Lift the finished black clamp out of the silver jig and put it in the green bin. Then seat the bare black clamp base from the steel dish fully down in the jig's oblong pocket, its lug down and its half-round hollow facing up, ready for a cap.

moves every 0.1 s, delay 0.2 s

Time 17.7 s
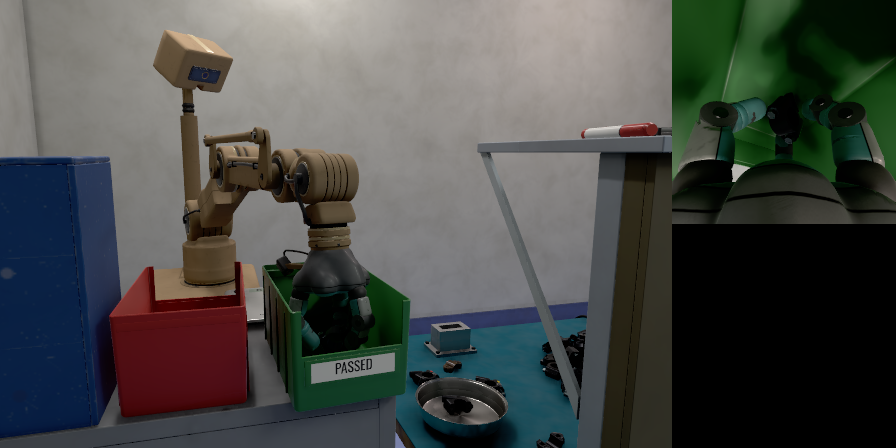C509 R501564406505599487595500532044t500468619i528516619m472516619e446509509

R497462512t500490500i509505500m491505500
R496454515500499500500
R497452518500498501500
R508456522499495501500
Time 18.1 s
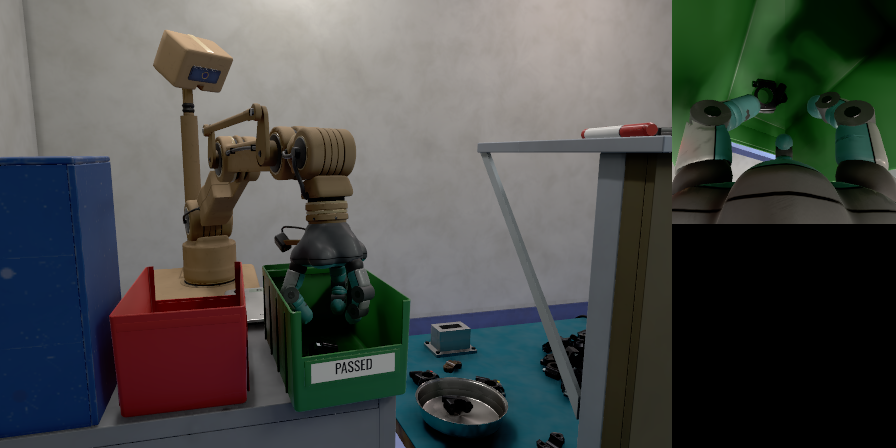C509 R500550410505599487595500532062t500458619i536521619m465520619e444501513

R521465525498490502500
R533482526498485503500
R541496526497483504500
R544502525497482504500
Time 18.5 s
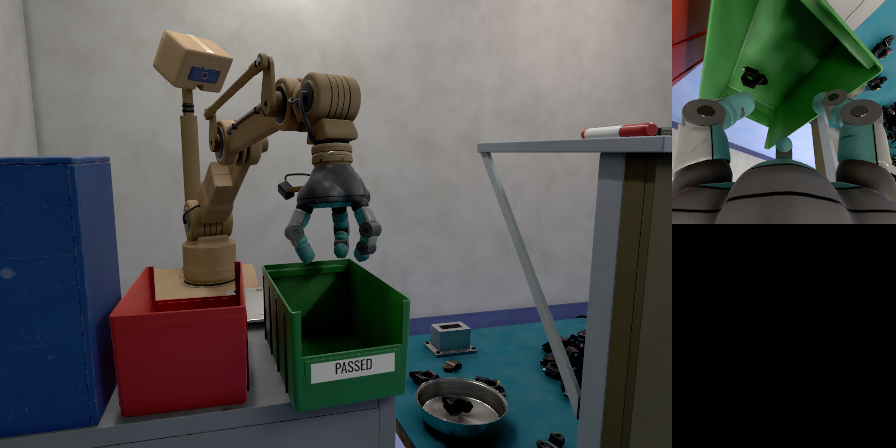C509 R505533420504599485590503543068t500455619i538522619m462522619e447495520

R544502525497481503500
R543503524497481503500
R542504523497482504500
R539507521498482504500
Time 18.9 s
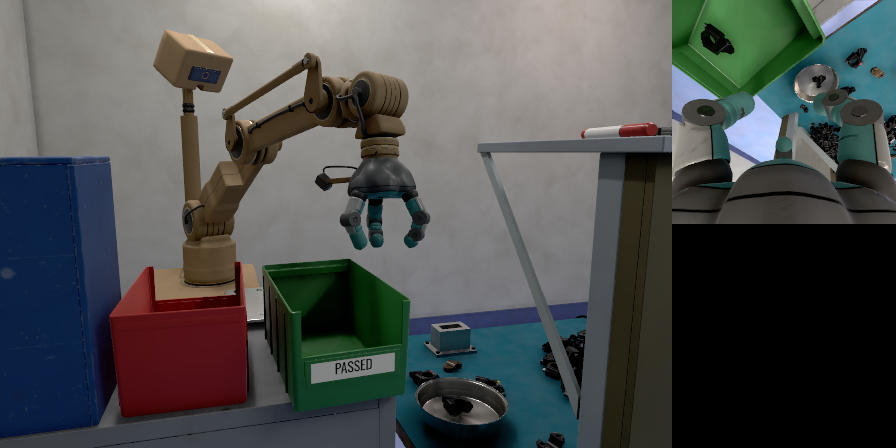C509 R524534431503598482575510566068t500455619i538522619m462522619e455496525

R534513517498482503500
R524522511497482503500
R516531505497482503500
R509538499497482504500
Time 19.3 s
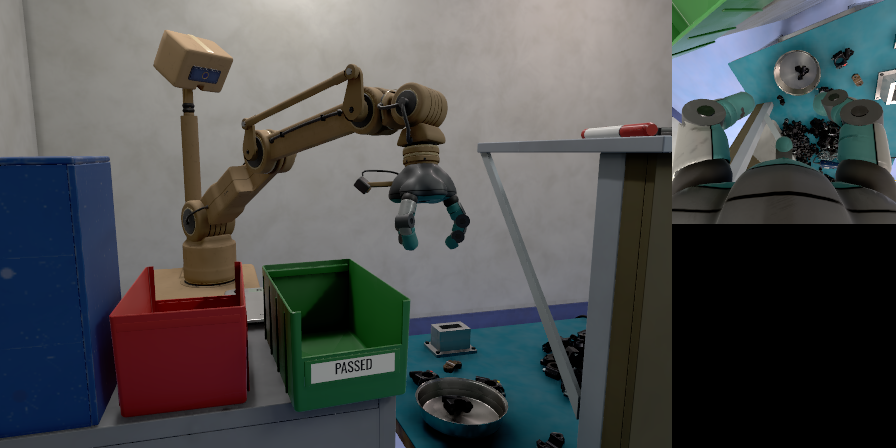C509 R540538440503598479553517583068t500455619i538522619m462522619e462501527

R505542496497482504500
R504543496497482503500
R503543496497482503500
R504544495497481504500
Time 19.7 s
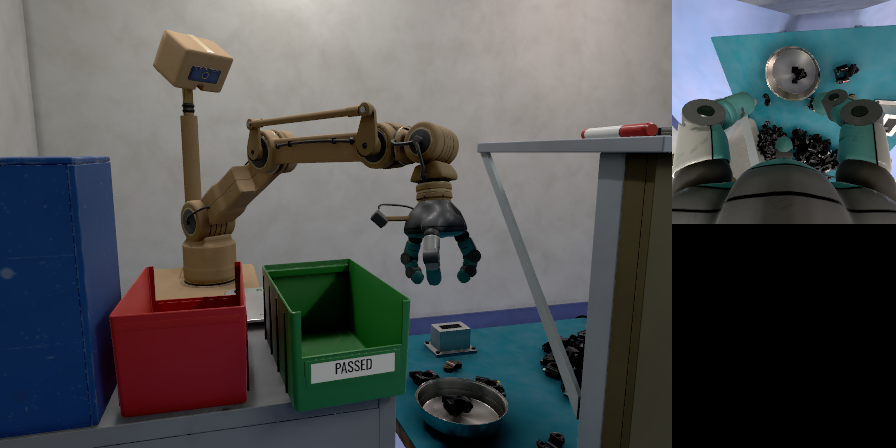C509 R544556439503597475527523593068t500455619i538522619m462522619e463501528

R504543495498482504500
R504542496498482504500
R503540496497483503500
R503533497498486503500
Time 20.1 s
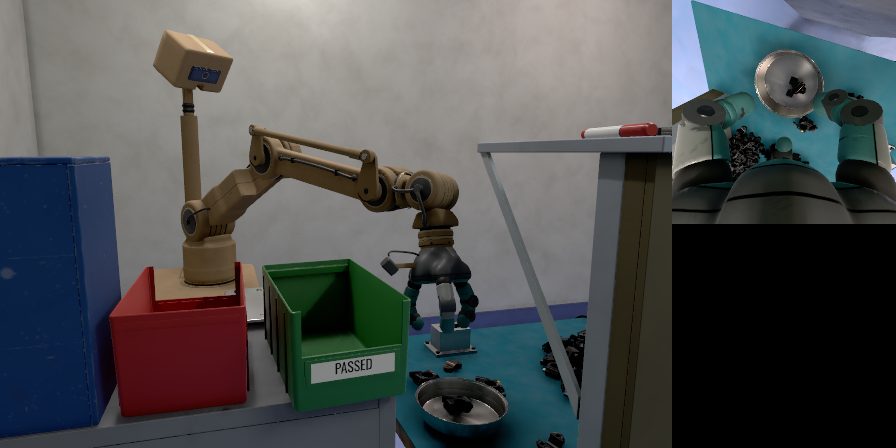C509 R546575437506596472499528596068t500455619i538522619m462522619e466507526

R502523498499490502500
R501514499499494501500
R500508499499497501500
R500505500499498501500
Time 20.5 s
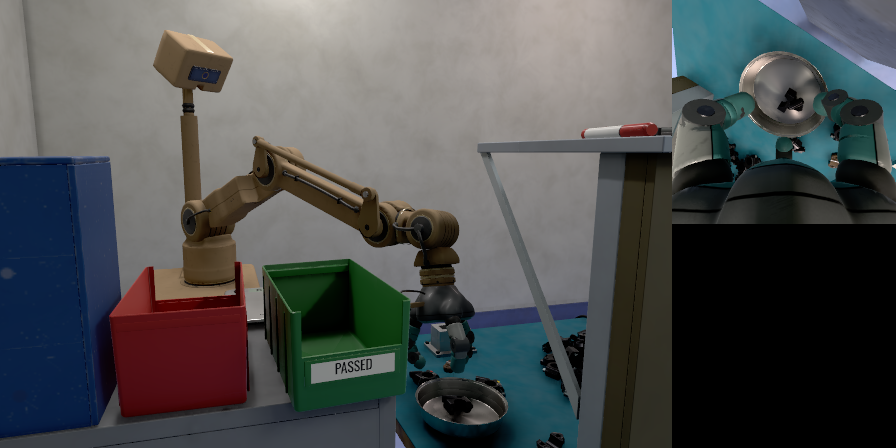C509 R547588436508595471479530593068t500455619i538522619m462522619e467511524

R500503500500499500500
R500501500
hold
hold
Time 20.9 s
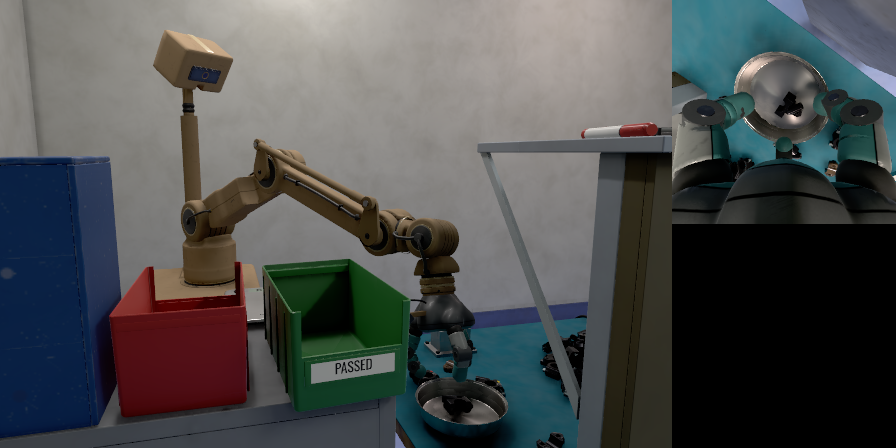C509 R547591436508595470476531592068t500455619i538522619m462522619e467512524

hold
hold
R509509492
R517520486
R516525487
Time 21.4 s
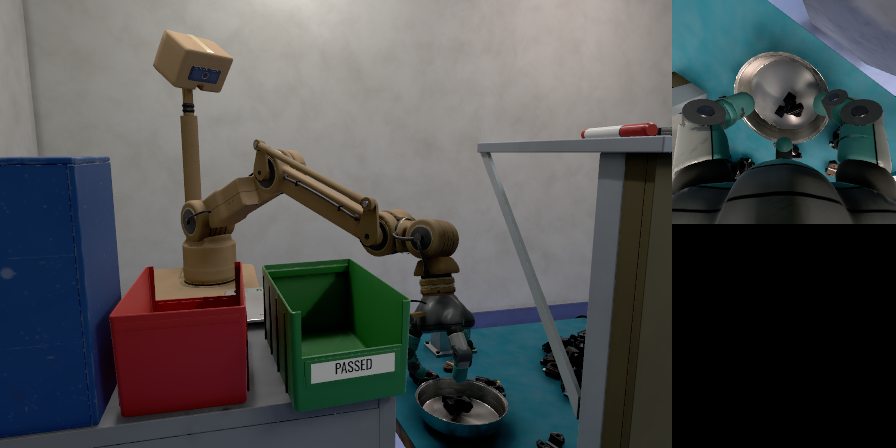C509 R548591435508595470477531592068t500455619i538522619m462522619e469516523

R509522492
R504516496
R501512499
R500507501
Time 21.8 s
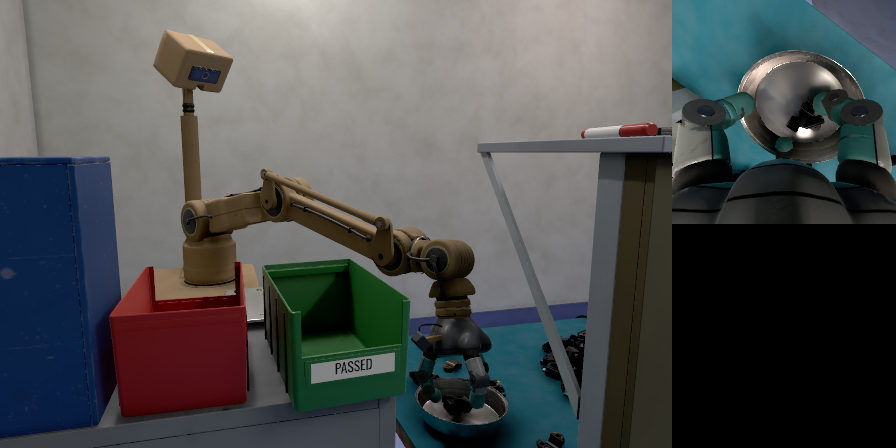C509 R554601430507595470477531592068t500455619i538522619m462522619e472532520

R500504500
R500502500
hold
hold
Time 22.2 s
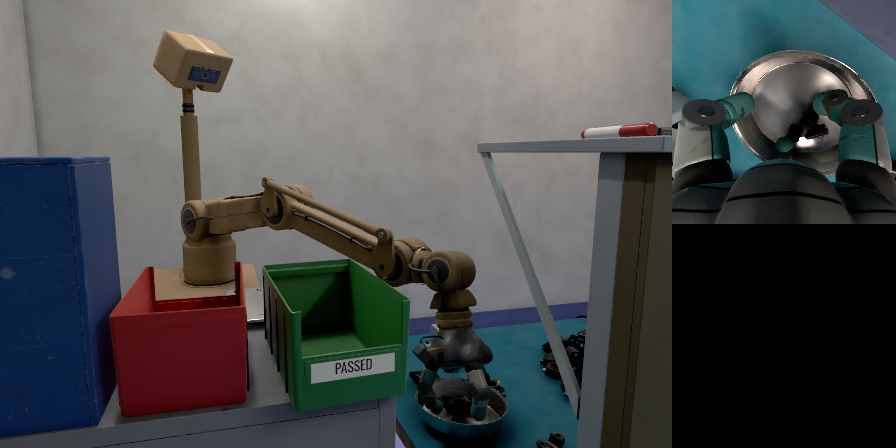C509 R554604430508595470477531592068t500455619i538522619m462522619e472533520

hold
R499502500t500503500i498499500m502499500
R499504500t500507500i495497500m505497500
R500504500t500510501i492495501m508495501
Rt500511500i491495501m509495501
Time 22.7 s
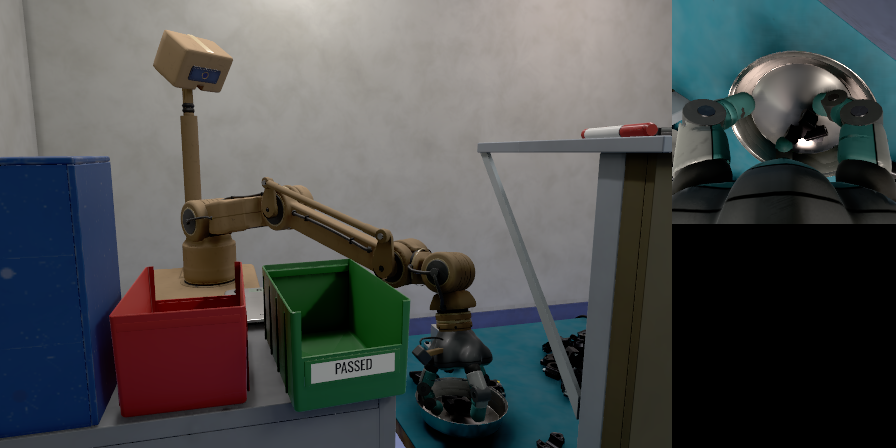C509 R554604431508595470477531592064t500458619i537521619m463521619e472533520

Rt500505500i492495501m508495501
Rt500505500i502501500m498501500
Rt500502499i497498498m504498498
Rt500505497i492495496m508495496
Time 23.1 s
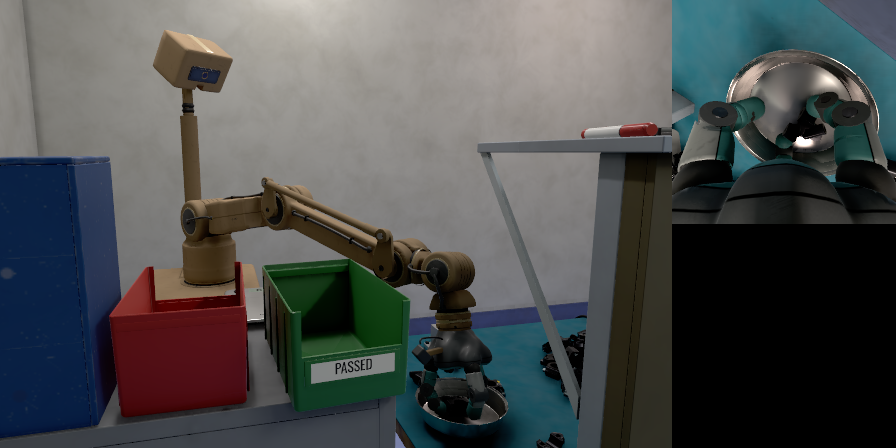C509 R554604431508595471477530592051t500467620i532519620m468519621e472533520

Rt500507495i487493494m513493494
Rt500507496i487492494m514492494
hold
Rt500502500
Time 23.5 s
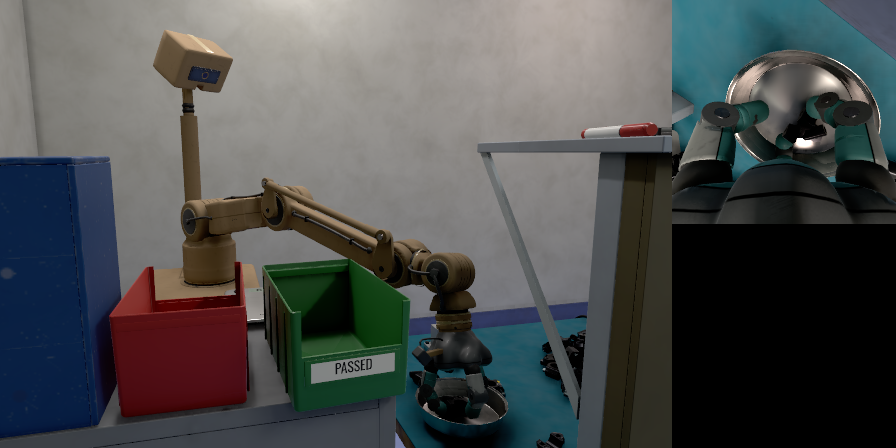C509 R554605431508595471477530592046t500474616i532518619m468518619e472533520

hold
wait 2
R500497499
R500491499
R500481500
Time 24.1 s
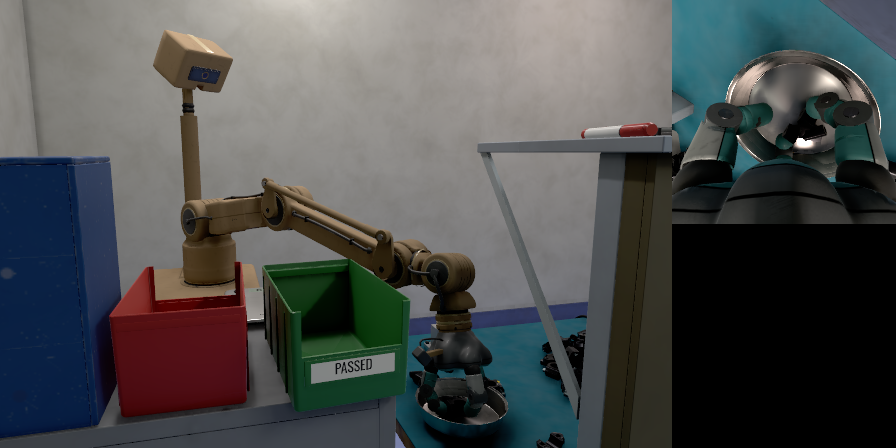C509 R554605431508595471477530592044t500476616i532518619m468518619e472533520

R500472502499500500500
R503465512496500499500
R506463525492500498500
R508472539488500497500
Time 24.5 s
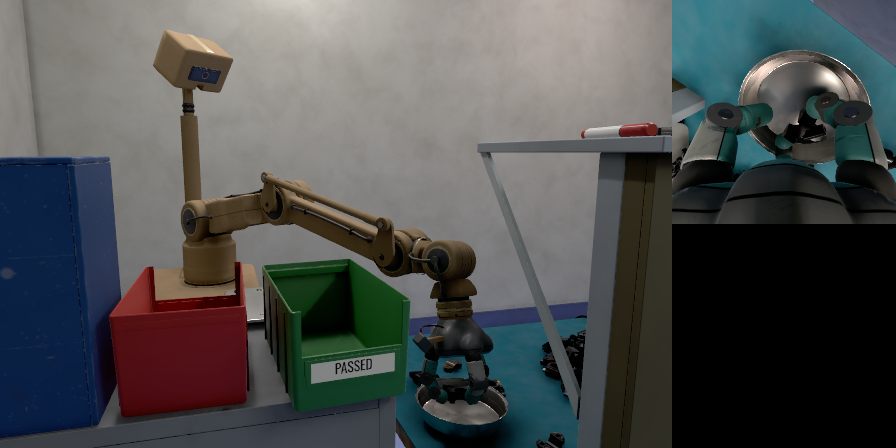C509 R554595431508595469477532592044t500476616i532518619m468518619e471523522

R510484549486500497500
R511491553485500497500
R511493553485500496500
R511493552485500496500
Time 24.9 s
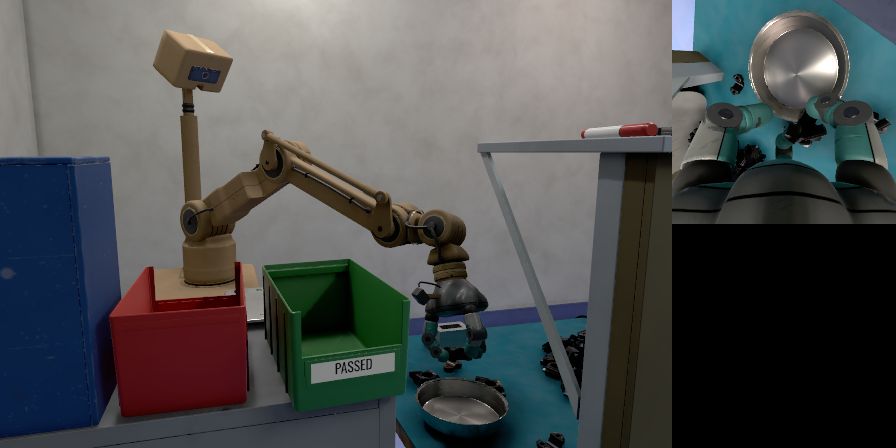C509 R558585449512587452479549584044t500476616i532518619m468518619e470500537

R511493552484500497500
R511493552485500497500
R511494552485500496500
R510499551487500497500
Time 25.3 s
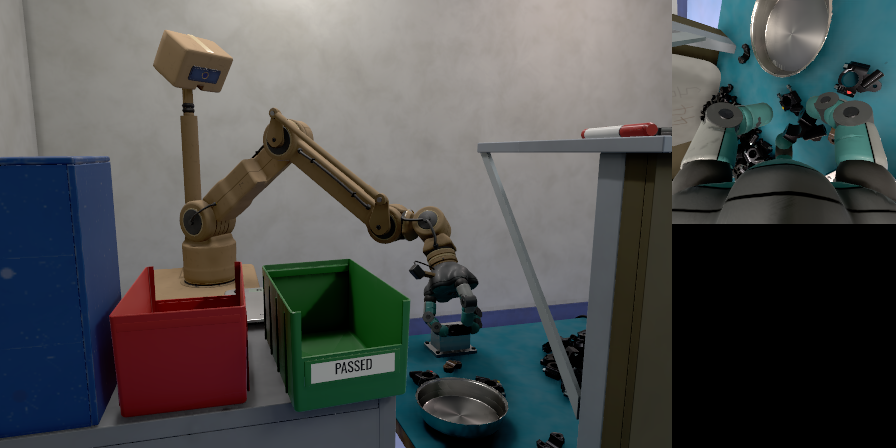C509 R562582472517572433482569570044t500476616i532518619m469518619e471491551

R509504548490500498500
R506509537494500499500
R503511525
R502510514500500500500
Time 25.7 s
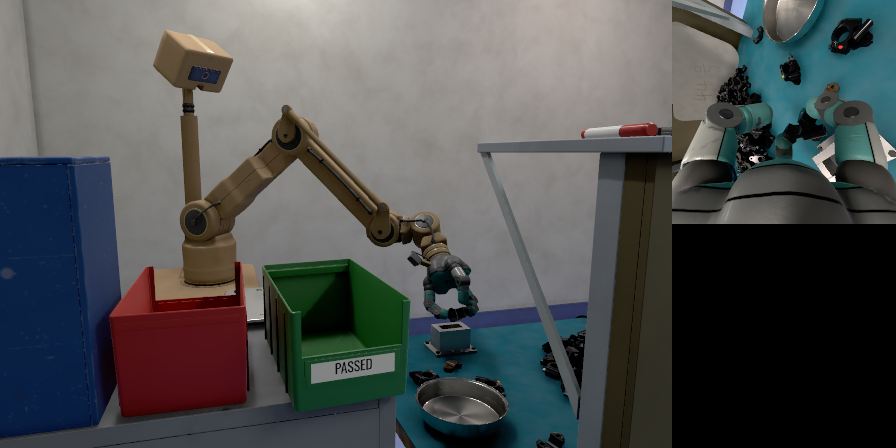C509 R566582494521558421485581556044t500476616i532518619m469518619e475492561

R501506508
R500504505500500500500
R500502503
hold
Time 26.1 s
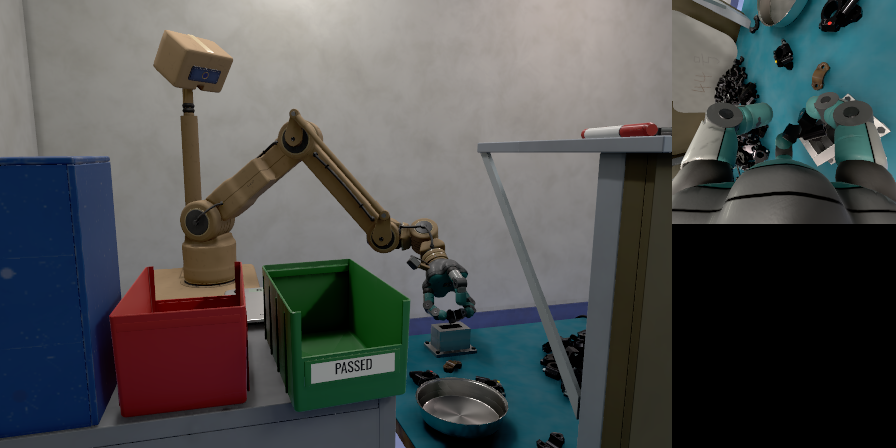C509 R567586500521557421486582556044t500476616i532518619m469518619e477493563

R500500501
hold
hold
hold
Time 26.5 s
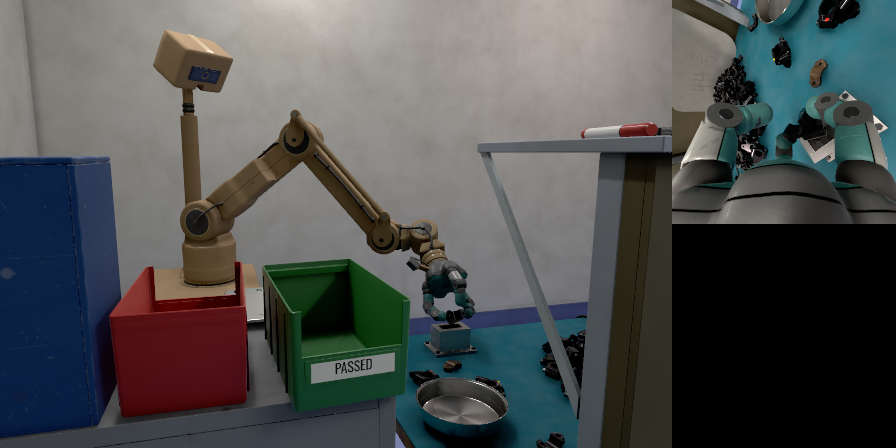C509 R567587500521557421486582556044t500476616i532518619m469518619e477493564

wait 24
R499505501500499501500
R498511502499498502500
R499510502
R499505502
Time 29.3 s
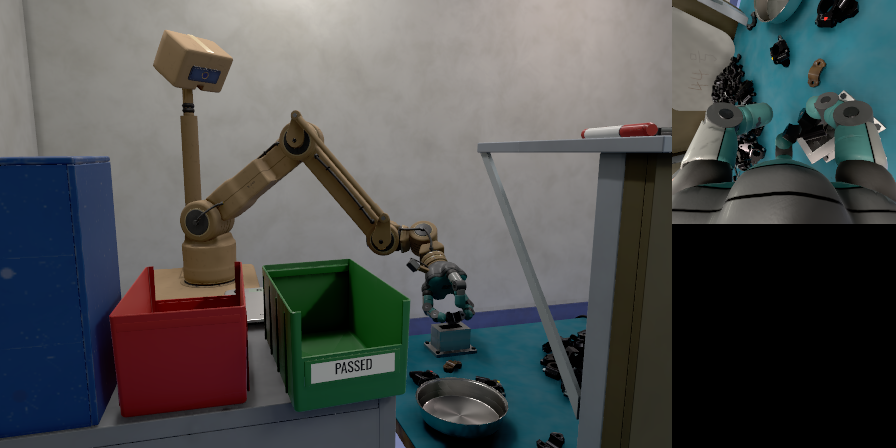C509 R567589501521557421484582555044t500476616i532518619m469518619e478495563

R498500504
R498497507
R498495509
R498495508
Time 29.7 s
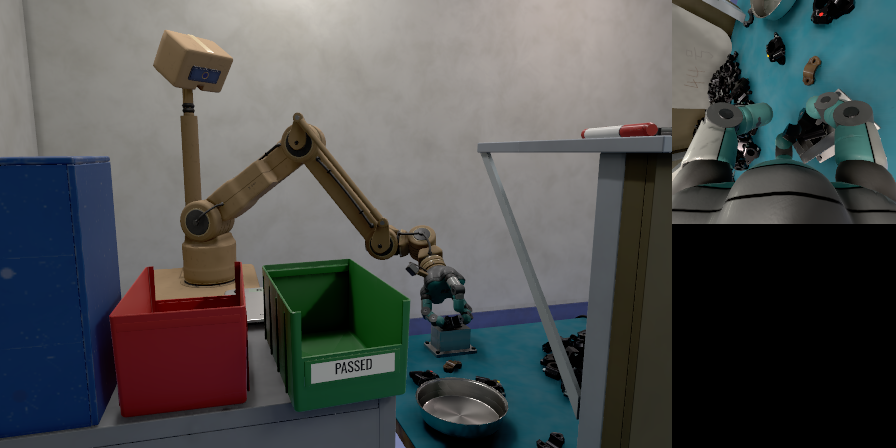C509 R566590503521557421483582554044t500476616i532518619m469518619e478495564

R498496508
R498497509
R497499509
R497500508
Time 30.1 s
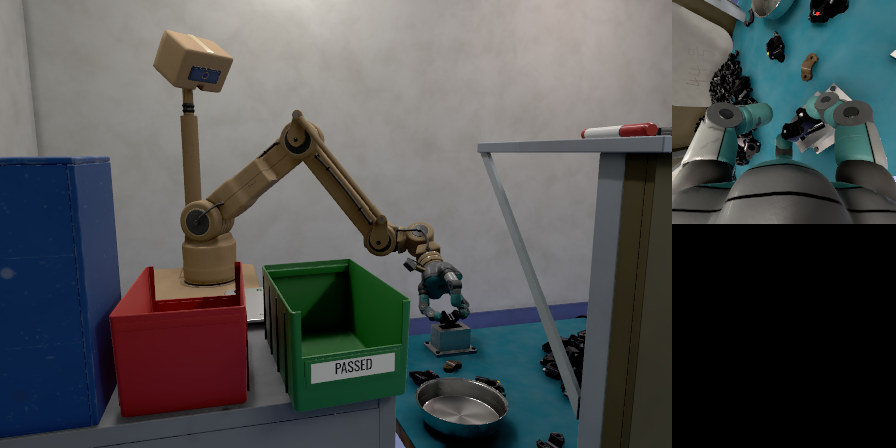C509 R565588506521557420483582554044t500476616i532518619m468518619e477493566

hold
R500499500
R502499495
R502500491
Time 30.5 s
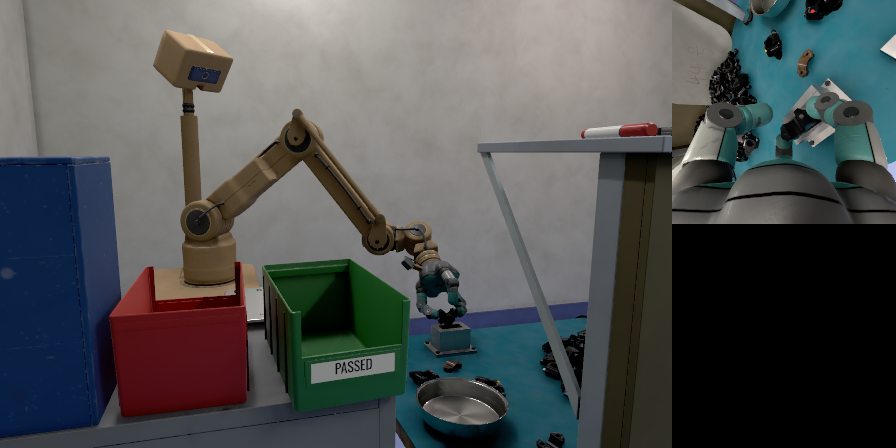C509 R565589508521557420483582554044t500476616i532518619m468518619e477492567

R502500490
R502501491
R501503495
R500504498
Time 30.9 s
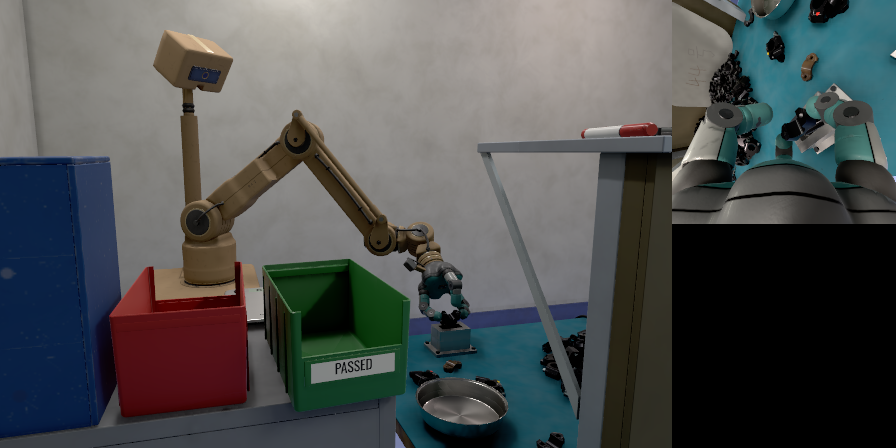C509 R566589504521557421483582555044t500476616i532518619m468518619e478494565

R500504500
R500504501
R499504502
R499503502
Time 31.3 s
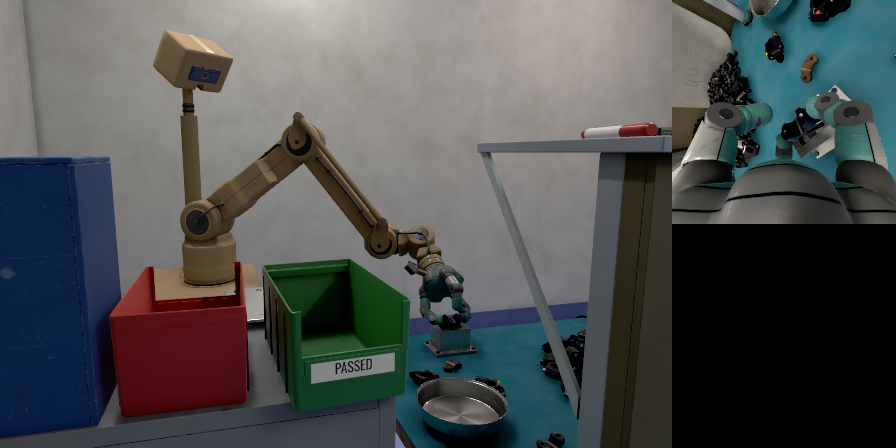C509 R566591504521557421483582555044t500476616i532518619m468518619e479495565

R499502502
hold
R500500501
hold
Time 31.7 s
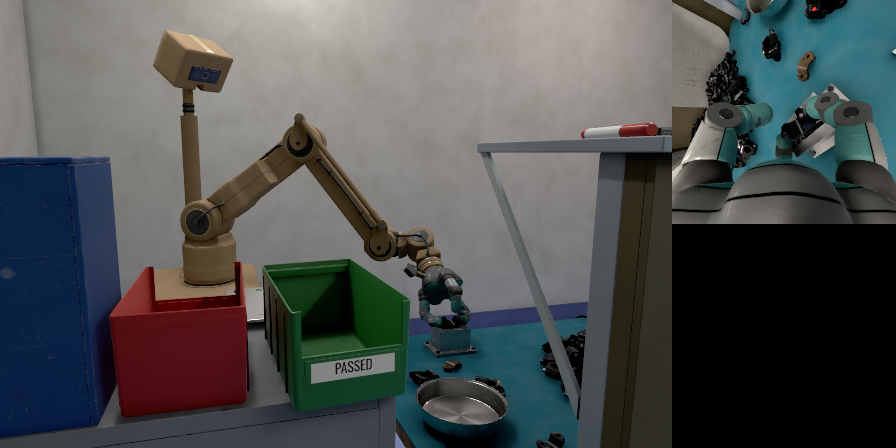C509 R566592504521557421483582554044t500476616i532518619m468518619e479495565

hold
hold
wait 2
R500498500t500499500i488493495m512493494
R500497499t500495502i492496498m507496497
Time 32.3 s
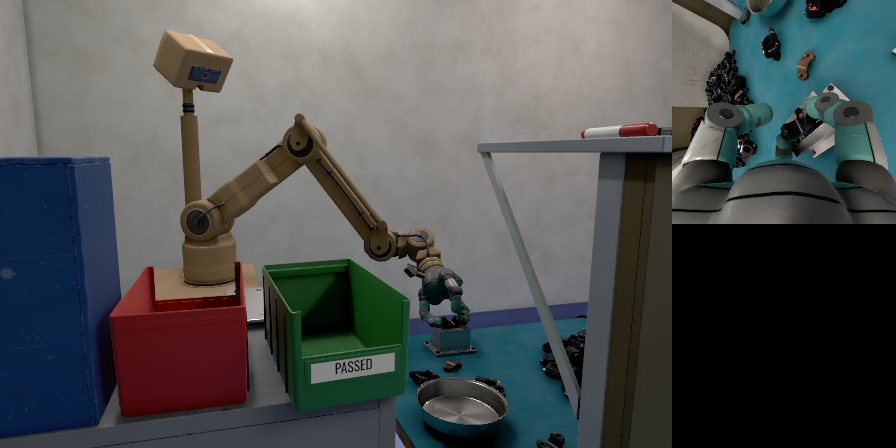C509 R566592505521557421483582554044t500476616i532518619m468518619e479495565

R499496499t500487503i499500500m500500499
R499497500t500484503i503502500m496502500
R500496500i504502500m496502500
R500496500t500493501m496502500
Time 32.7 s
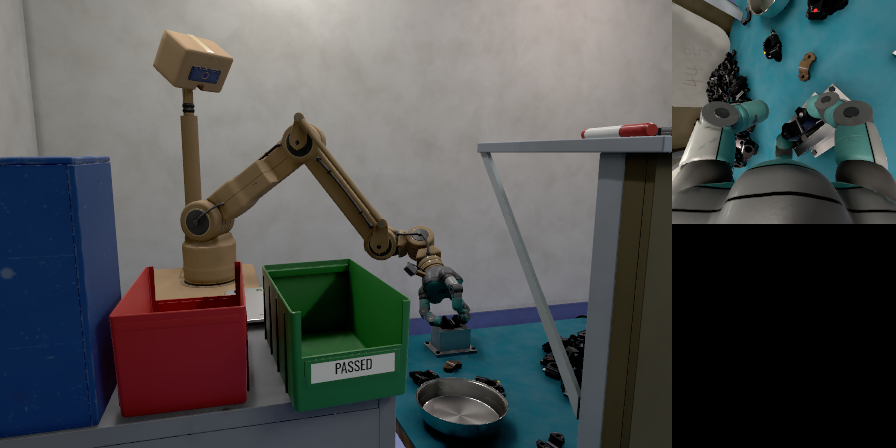C509 R566591504521557421483582555054t500465618i533519620m467519619e478495565

R499496500m498501500
hold
hold
hold
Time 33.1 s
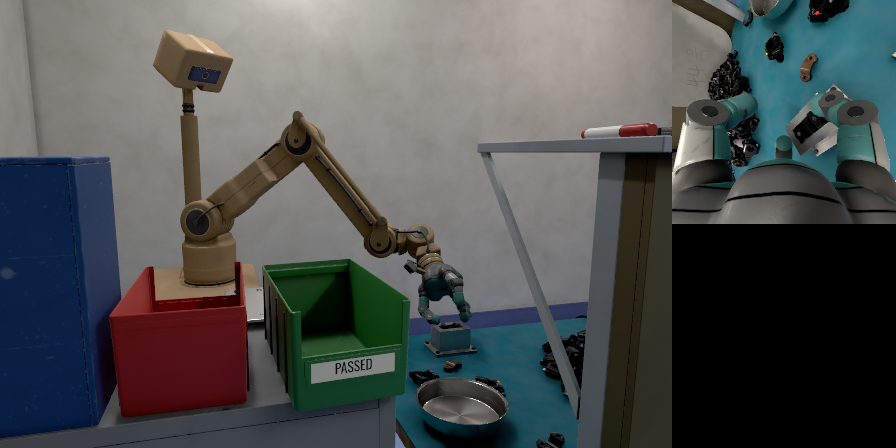C509 R566590504521557421483582555063t500459619i536521620m464521619e478494565

hold
R497500499
R495500497
R494501497
R495502498
R497503499
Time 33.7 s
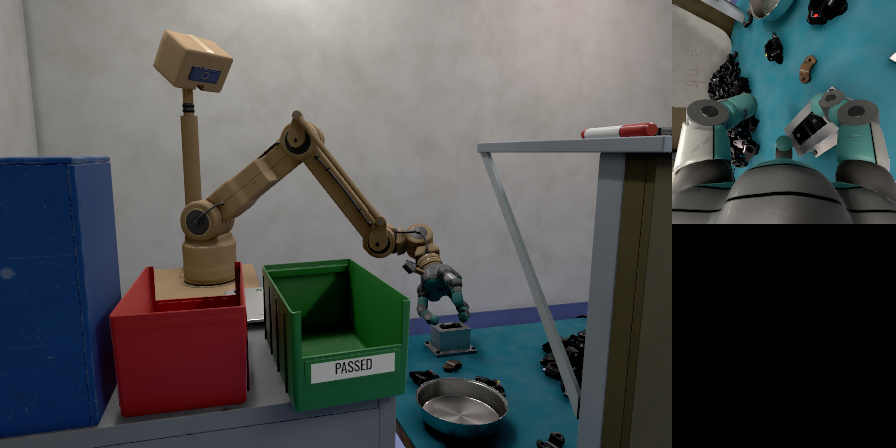C509 R564590504521557421483582555063t500459619i536521620m464521619e477493565

R498503500
R499502500
R499502499
hold
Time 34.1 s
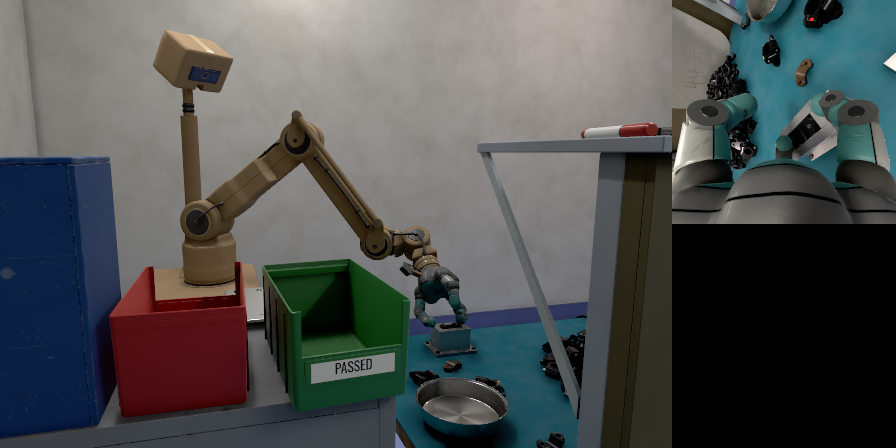C509 R563591503521557421483582554063t500459619i536521620m464521619e478494564

R499501498m500500501
R498501498
hold
hold
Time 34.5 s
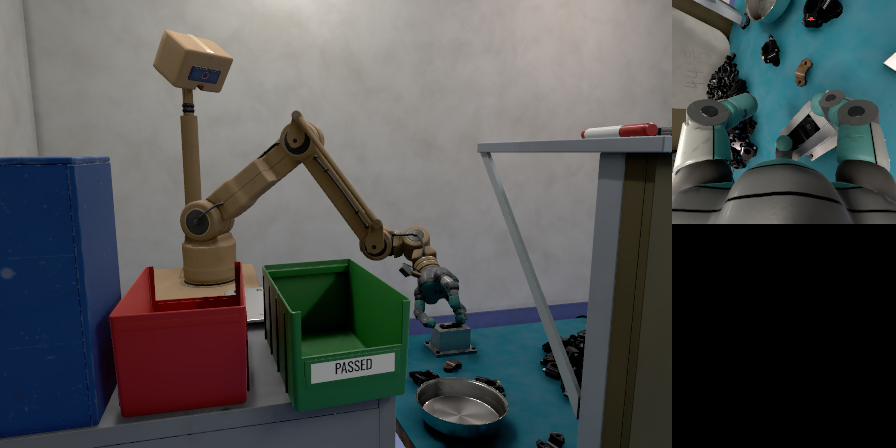C509 R563591503522557421484582555062t500459619i536521620m464521619e477494564

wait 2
R499495499t500496500i503502500m496502500
R499487501t500493500i506503500m492505500
R497476508500500501500t500492500i507504500m492505500
R495469517
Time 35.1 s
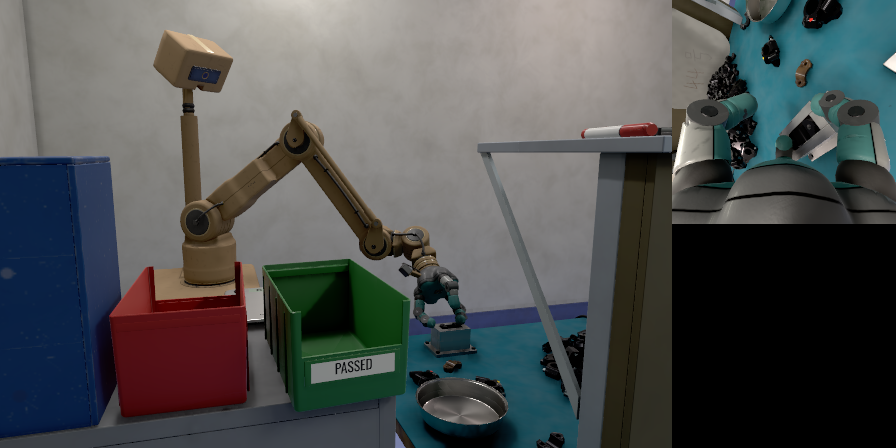C509 R563590503521557421484582555065t500457619i537522620m463521620e476492564

R493469522m497502500
R493473523
R495480518
R497487512
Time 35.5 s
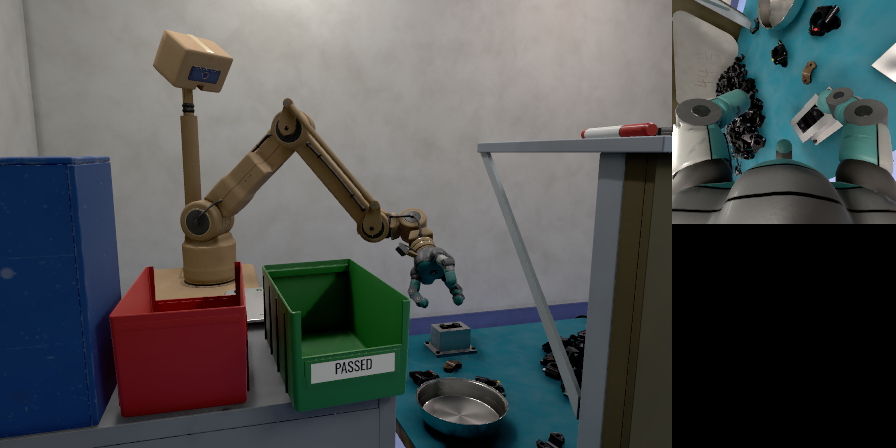C509 R560577510521557421483582555079t500450619i543525620m456525620e469483570

R498493506
R498496504
hold
R500499501
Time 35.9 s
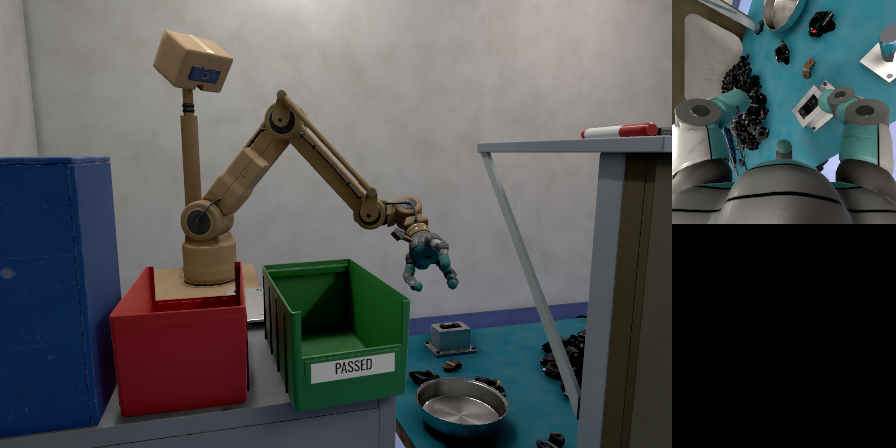C509 R559572515521557421483582555080t500450619i543525620m456525620e466480572

hold
hold
hold
hold
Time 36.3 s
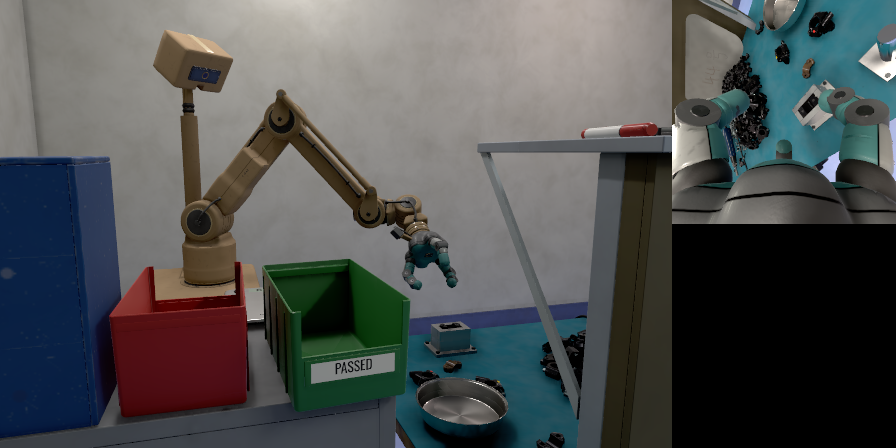C509 R559572516521557421483582555080t500450619i543525620m456525620e466480572

hold
hold
hold
hold
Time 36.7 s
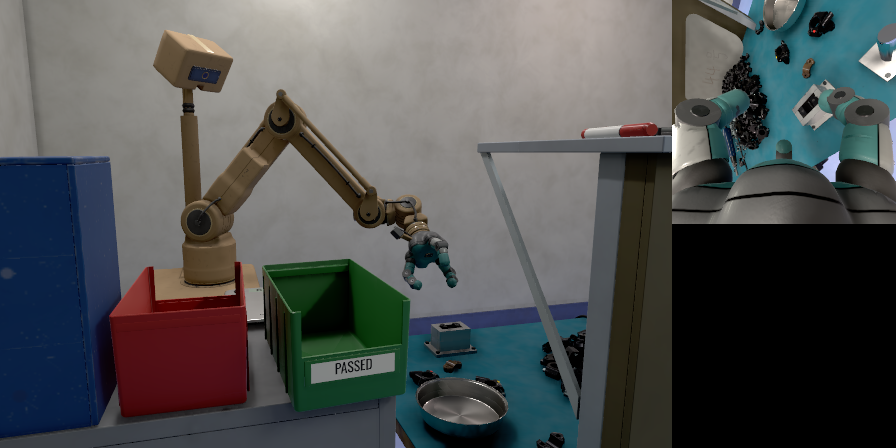C509 R559572516521557421483582555080t500450619i543525620m456525620e466480572

hold
hold
hold
hold
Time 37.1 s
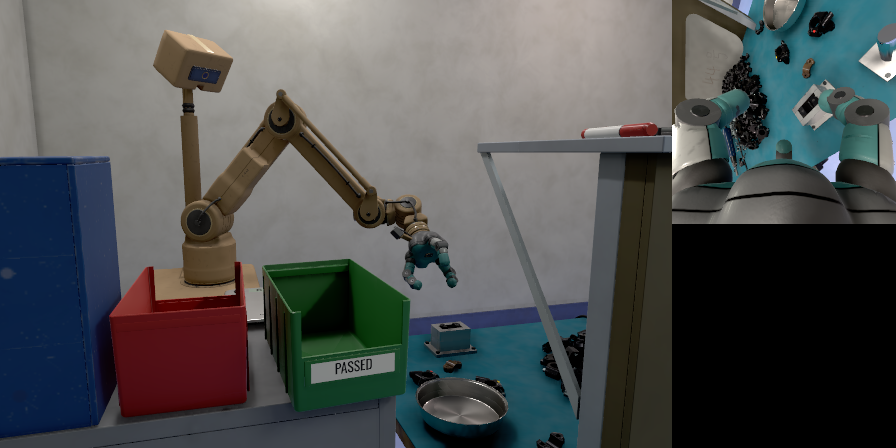C509 R559572516521557421483582555080t500450619i543525620m456525620e466480572

done
